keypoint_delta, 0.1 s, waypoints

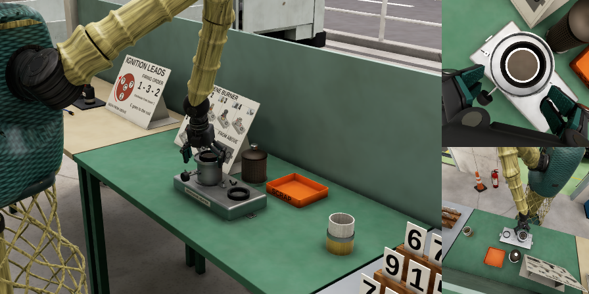R -58 771 1781, 10 96 25, 94 0 -35, 112. Base. Camera 909, 0 37 93, 100 0 0

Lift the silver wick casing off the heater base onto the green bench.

R504532511501500502500501500 B500500500
